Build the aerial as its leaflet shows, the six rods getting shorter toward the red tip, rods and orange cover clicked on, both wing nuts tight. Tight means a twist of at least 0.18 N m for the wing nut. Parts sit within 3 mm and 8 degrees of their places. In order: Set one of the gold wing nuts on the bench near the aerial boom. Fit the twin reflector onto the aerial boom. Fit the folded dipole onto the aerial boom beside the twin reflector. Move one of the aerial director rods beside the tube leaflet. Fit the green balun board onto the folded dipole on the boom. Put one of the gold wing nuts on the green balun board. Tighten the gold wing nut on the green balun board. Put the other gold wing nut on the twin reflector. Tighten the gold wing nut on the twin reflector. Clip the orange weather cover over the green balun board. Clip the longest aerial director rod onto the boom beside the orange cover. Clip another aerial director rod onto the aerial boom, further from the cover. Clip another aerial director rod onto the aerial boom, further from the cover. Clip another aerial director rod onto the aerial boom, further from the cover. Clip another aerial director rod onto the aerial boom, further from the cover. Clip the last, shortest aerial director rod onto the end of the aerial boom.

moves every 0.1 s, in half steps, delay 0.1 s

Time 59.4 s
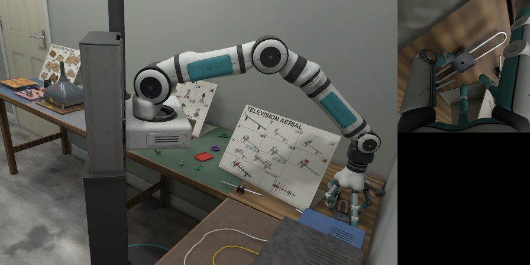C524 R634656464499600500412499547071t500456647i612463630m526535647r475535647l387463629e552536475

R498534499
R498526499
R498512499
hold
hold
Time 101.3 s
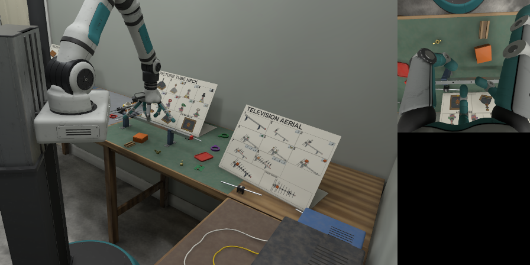C524 R452635588500600500499500600047t500468633i613464630m519525633r481525633l387464629e425490533

R559516451500474500500
R570520442500466500500
R575522437501460498500
R575522437501454498500
R575522437501452498500
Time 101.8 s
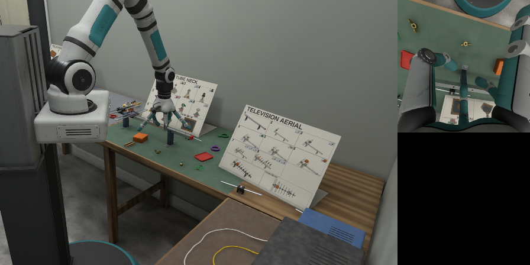C524 R471641572499600500466499594047t500468633i613464630m519525633r481525633l387464629e436493529

R577522438499452498500
R575522437498450499500
R575520437500450500500
R577520438501452498500
R575522437499454498500
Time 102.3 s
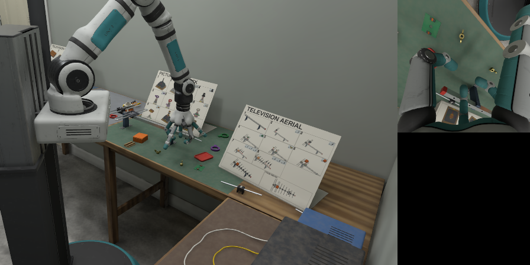C524 R493648555499600501427499568047t500468633i613464630m519525633r481525633l387464629e450498523

R575524439499458498500
R570526442501464498500
R554528454501474498500
R535528469499484498500
R517518486
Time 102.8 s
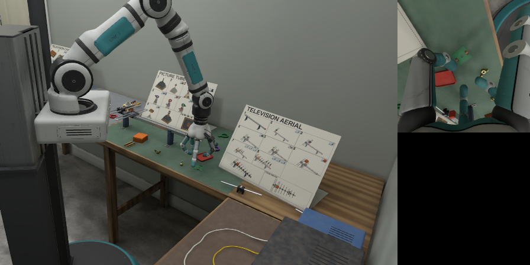C524 R509655542499600500410499544047t500468633i613464630m519525633r481525633l387464629e461504518

R503506497
R499500498
hold
hold
hold
R497516495
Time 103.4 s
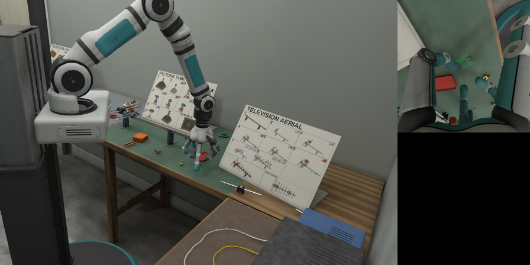C524 R511657541500600500410500543047t500468633i613464630m519525633r481525633l387464629e463507518

R497534491
R496544493500498500500
R499544496
R499536498
R499526498
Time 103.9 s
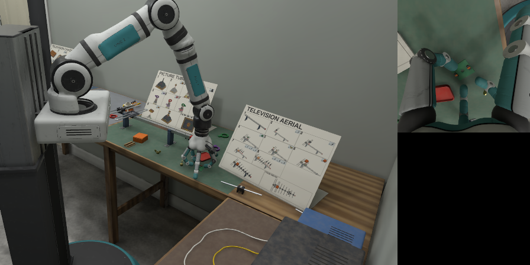C524 R510667540500600500409500542047t500468633i613464630m519525633r481525633l387464629e467513520

R498514499
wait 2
Rt500501500m499499500r501499500
R499500498t500504500m497497500r503496500
hold
R499498498m497497500
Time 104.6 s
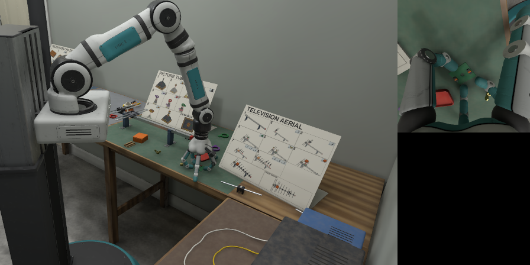C524 R510670540500600500409500542042t500471632i613464630m518524632r483523632l387464629e469516520

Rt500502500m497497500r502496500
Rt500501500m497496500r500500501
Rt500502500m500499500r500499500
Rt500504498i498500502m500498498r501498498l502501502
Rt500505497i495501505l506502505
Ri493502506m499497498r502497498l507502506
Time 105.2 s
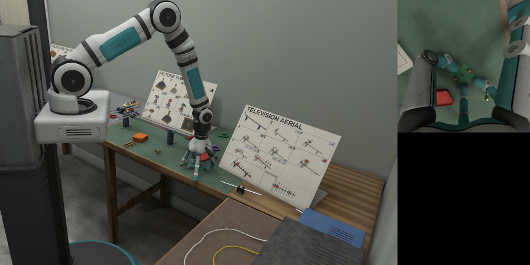C524 R510669540500600500409500542038t500472633i612464630m515522632r485522633l388464630e469516520

Rt500505498i493502506l506502505
Ri495502504l506502505
hold
R498496499r501496499l506502505
R498472499502508501500i496501503l505501504
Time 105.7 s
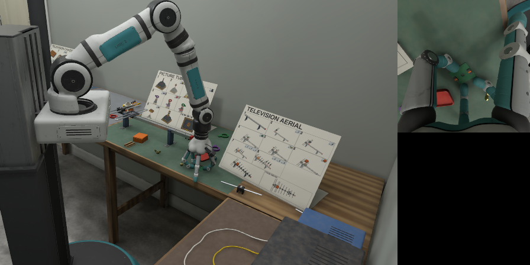C524 R510669540501600500409501542038t500472633i606466636m516522632r485522632l393466635e469515520

R495444503502518501500
R484418512500534500500i496501502
R471410527499550502500
R453424546499560502500
R438446561499564502500i495501503r500496498
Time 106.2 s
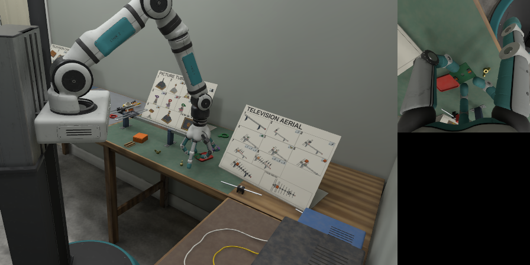C524 R507653543501600500423500564038t500472633i600468640m515522632r485522633l398467639e459503519

R432468567500568500500t500505497i494502504m500497499
R431482569500570500500
R431490569502572501500
R432492565502572501500
R435492564501572502500
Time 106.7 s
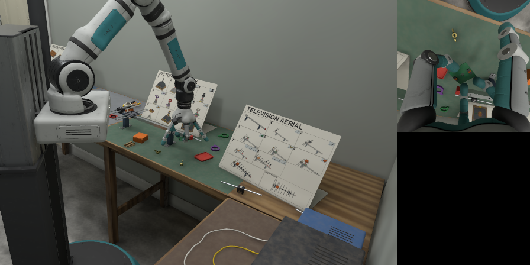C524 R487645564501600500485500599038t500472633i594470643m515522632r485522633l398467639e444496528

R437492563501572502500
R437492563502570501500
R438492561502570501500
R438492561502572501500
R438492561502572501500
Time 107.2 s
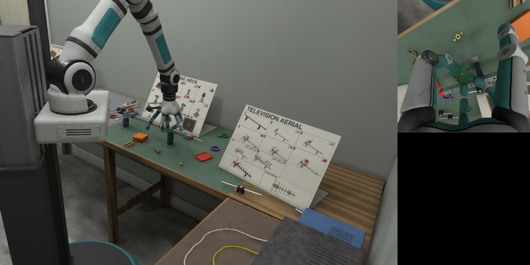C524 R470643582500600500552500586038t500472633i593470643m515522632r485522633l398467639e434496536

R438490561502572501500
R436492560502570501500
R435492562501570502500
R435492564501572502500
R432490567502572501500
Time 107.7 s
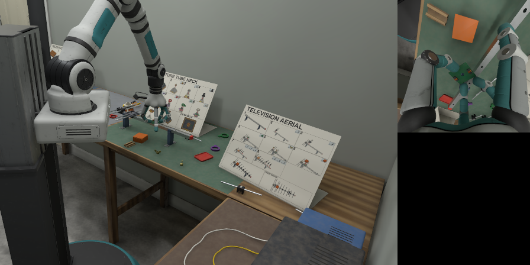C524 R454641598500600500592500540038t500472633i593470643m515522632r485522633l398467639e427498542

R429490570500570500500
R426490572500570500500
R426490574502568501500
R426492574502562501500m501497500r499495498
R429496570502556501500
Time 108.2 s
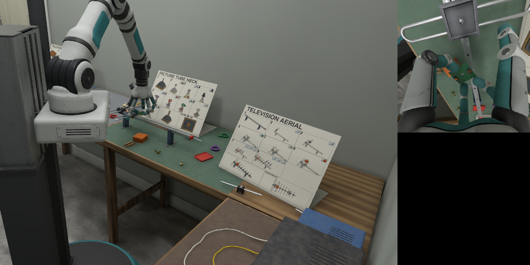C524 R432639621500600499595499468038t500472633i593470643m515522632r485522633l398467639e415504553

R441506555502542501500
R459514538502526501500
R480512519502514501500
hold
R501500498
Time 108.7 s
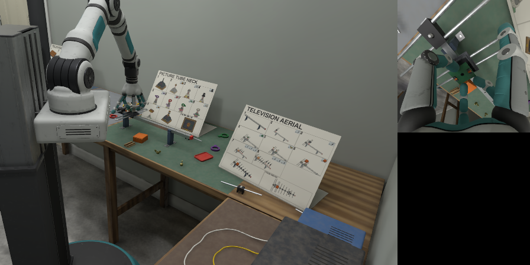C524 R420641633501600500581499442038t500472633i593470643m516522633r484522633l398467639e411509558

hold
hold
hold
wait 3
R499500498500498500500
R499506496500496500500
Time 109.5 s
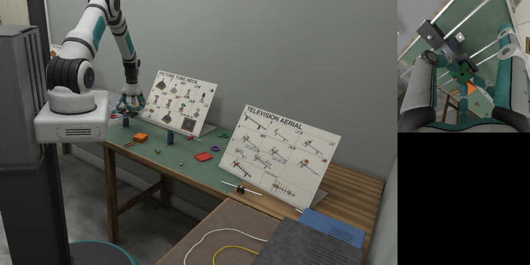C524 R421642633500600500582500442038t500472633i593470643m516522633r484522633l398467639e411509558

R501510496500494500500
R501510496
R501508498
R499506498
R499504498
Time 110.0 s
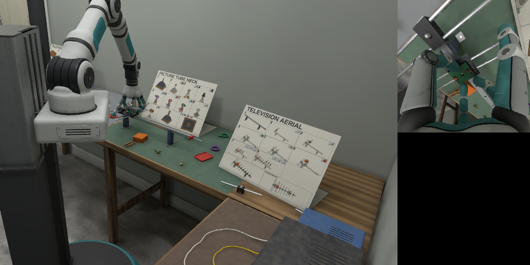C524 R421645633500600500583500445038t500472633i593470643m516522633r484522633l398467639e411511559

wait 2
Rm500496498r500496498
Rt500502498m500498499r500498499
Rt500499500m500501500r499500500
hold
Rt500499500m501501500r499501500
